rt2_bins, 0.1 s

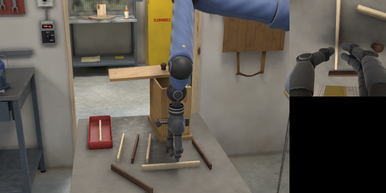R 653 165 65, -1 0 -100, 18 -98 0, 17, tips 0 -20 177, 15 19 178, -15 19 178. Base. Camera 668 1509 797, 8 -94 -34, -100 -8 -1

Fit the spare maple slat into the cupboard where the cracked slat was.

0 128 129 122 128 128 128 218 128 128 128 128 128 128 128 128 128 128 128 128
